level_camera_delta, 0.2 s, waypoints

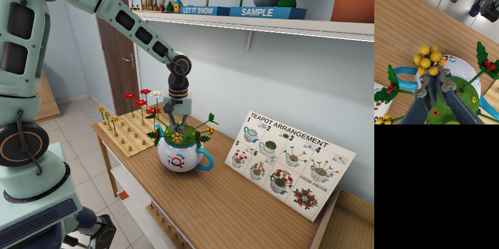R -21 414 551, 1 100 -1, -100 1 7, 2. Base. Camera 666, 2 53 84, 100 -4 0

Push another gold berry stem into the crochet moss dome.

R498508495500500500498 B500500500
